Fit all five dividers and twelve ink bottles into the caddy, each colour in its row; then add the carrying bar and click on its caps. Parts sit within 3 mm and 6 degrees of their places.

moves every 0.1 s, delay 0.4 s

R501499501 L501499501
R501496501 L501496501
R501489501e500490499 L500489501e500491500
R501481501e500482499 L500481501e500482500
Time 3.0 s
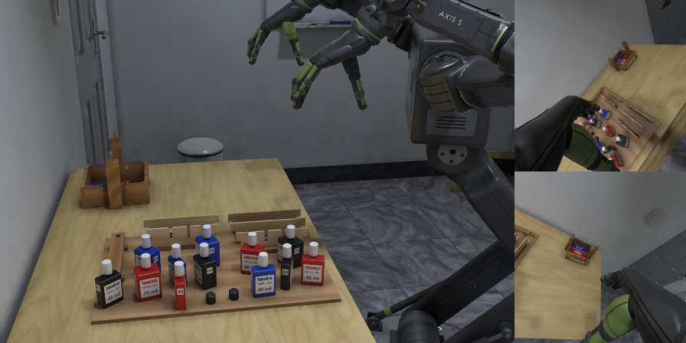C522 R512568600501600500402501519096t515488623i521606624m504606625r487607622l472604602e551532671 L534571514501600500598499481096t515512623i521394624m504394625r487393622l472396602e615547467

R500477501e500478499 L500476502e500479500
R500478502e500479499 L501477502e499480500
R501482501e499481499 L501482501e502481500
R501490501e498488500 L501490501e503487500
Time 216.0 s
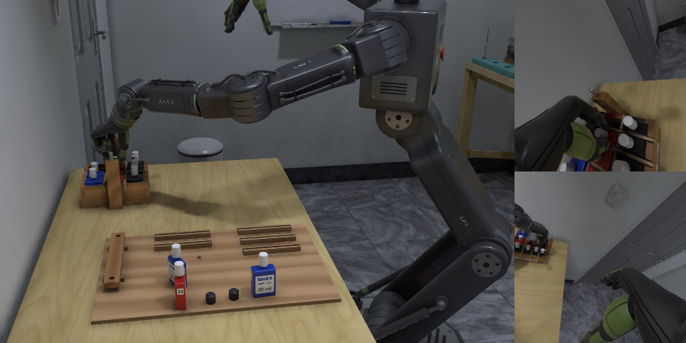C522 R495556646501600500407501536096t515488623i521606624m504606625r487607622l472604602e546520708 L410632599498600502579503439007t515467624i524445625m506443626r490457556l478458551e497576547

Lt500496499i500502499m500502499
Lt500501500i500499500m500499500
Lt500503500i500497500m500497500
Lt500505500i500495500m500495500
Lt500505500i500492500m500493500r500502502l500501502
Lt500502500r500502506l501503503
Lm500497500r500500505l501502505
Lt500499500r500501503l500501503
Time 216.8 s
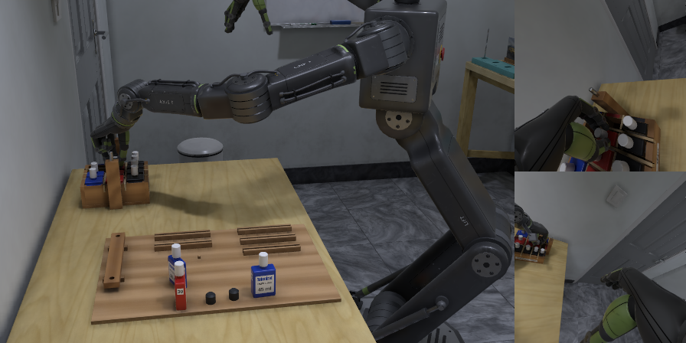C522 R495556646501600500407501536096t515488623i521606624m504606625r487607622l472604602e546520708 L411633599498600502579503439010t515468625i524443625m506442626r490457556l478458551e496576548

L501487500r500500502l500500502
L501472500r500500502l500500502
L503460499500496500500r500500502
L504455497500491500500t500501500i500498500m500498499r500500502
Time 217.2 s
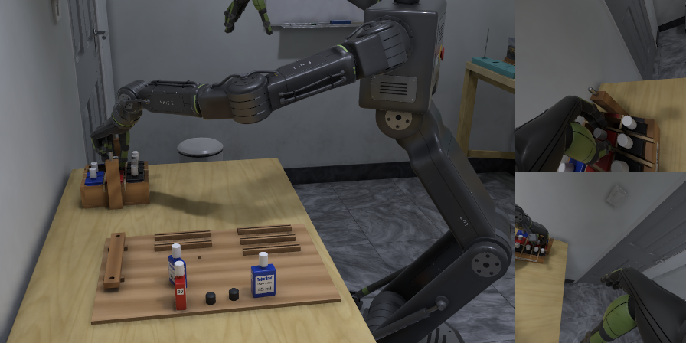C522 R495556646501600500407501536096t515488623i521606624m504606625r487607622l472604602e546520708 L411633599498600502579503439021t515472625i524436625m506435626r490459561l479461555e497576548

L507458488500487500500r500500502l501500502
L511466478500484500500r500500502
L512478476500482499500e508486478
L510489481500482499500r500501501l500500501
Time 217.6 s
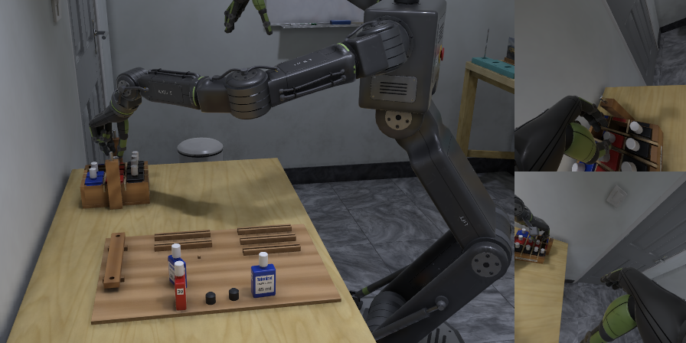C522 R495556646501600500407501536096t515488623i521606624m504606625r487607622l472604602e546520708 L411623599498600502581503441021t515471625i524436625m506435626r490459563l478461557e496572545

L511496479499482499500
L514498472499481499500
L516499465500481500500
L518500462500482500500
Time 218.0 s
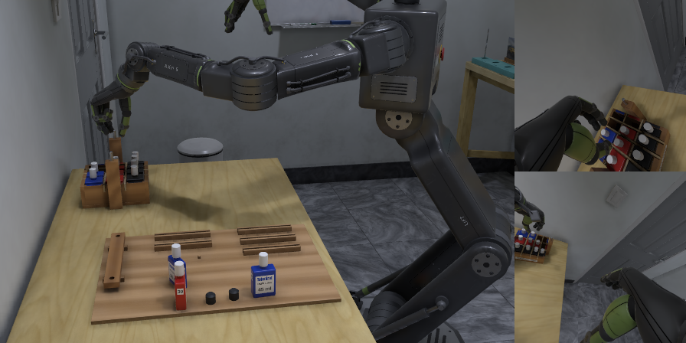C522 R495556646501600500407501536096t515488623i521606624m504606625r487607622l472604602e546520708 L414609591497600501592503461024t515472625i524434625m506433625r490459565l479461559e499565536

L518499461500481499500
L518499462500481499500
L517500463500482499500
L517500462499482499500
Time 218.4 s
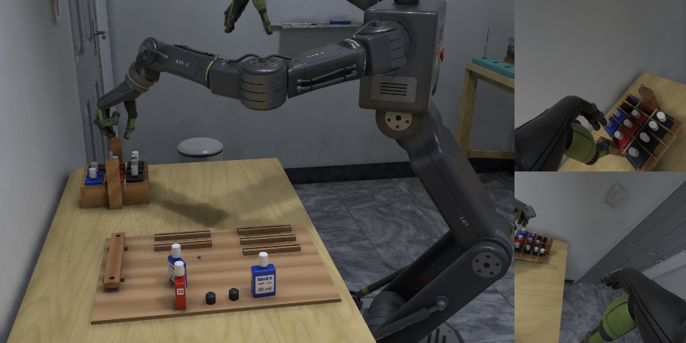C522 R495556646501600500407501536096t515488623i521606624m504606625r487607622l472604602e546520708 L419608579498600500599502489024t515472625i524434625m506433625r490460566l479461559e505564527

L518499461499481500500
L518499462500481500500
L518499461500481499500
L518499462500482499500
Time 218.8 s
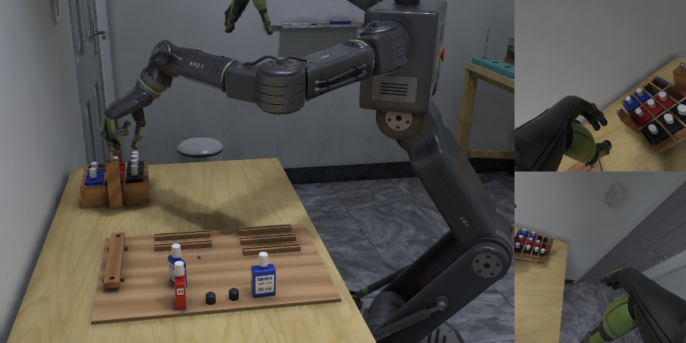C522 R495556646501600500407501536096t515488623i521606624m504606625r487607622l472604602e546520708 L427608559498600499598502521024t515472625i524434625m506433625r490460566l479461559e514563515

L518499462500482499500
L518499461500481499500
L517499461500481499500
L517499462500482500500
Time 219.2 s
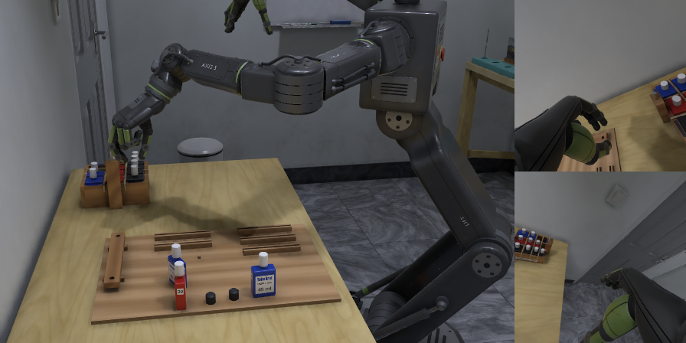C522 R495556646501600500407501536096t515488623i521606624m504606625r487607622l472604602e546520708 L435609542499600499588501548024t515472625i524434625m506433625r490460566l479461559e522561509

L518500462499482500500
L518500462499481499500
L518499462500481499500
L518499461500481500500
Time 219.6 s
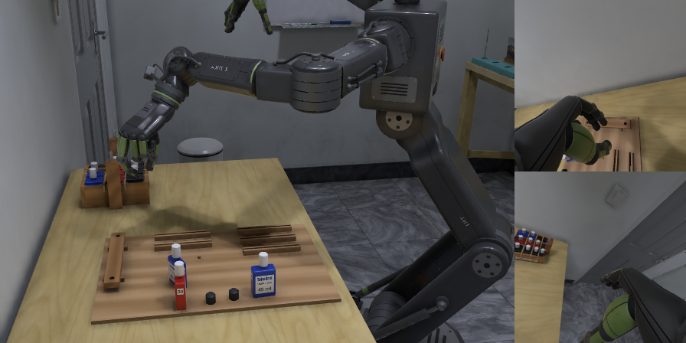C522 R495556646501600500407501536096t515488623i521606624m504606625r487607622l472604602e546520708 L442609524500600499571501571024t515472625i524434625m506433625r490460566l479461559e529559504

L517499461500482500500
L518499462500482499500
L518499462500481499500
L518499462500481500500
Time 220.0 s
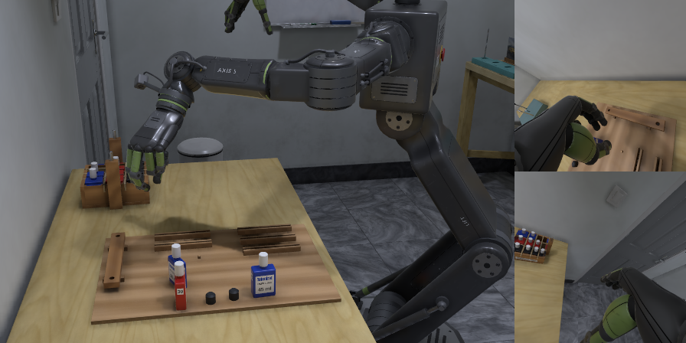C522 R495556646501600500407501536096t515488623i521606624m504606625r487607622l472604602e546520708 L450609507501600499548501588024t515472625i524434625m506433625r490460566l479461559e534557501

L518499462500481500500
L517500463500482500500
L514500469500482500500
L511502478500482500500
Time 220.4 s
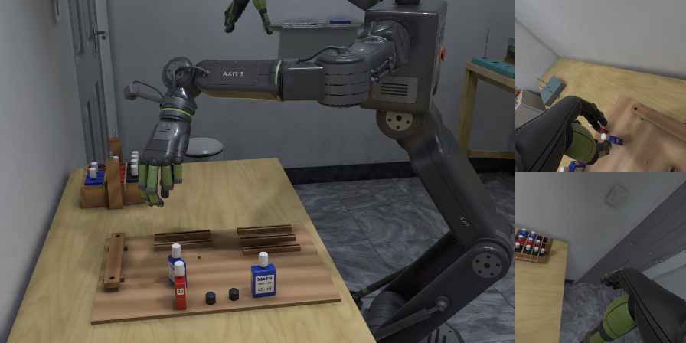C522 R495556646501600500407501536096t515488623i521606624m504606625r487607622l472604602e546520708 L457609490502600499521500598024t515472625i524434625m506433625r490460566l479461559e538555499

L509513483500482500500
L508526483500483499500
L506531487500488499500
L504528495
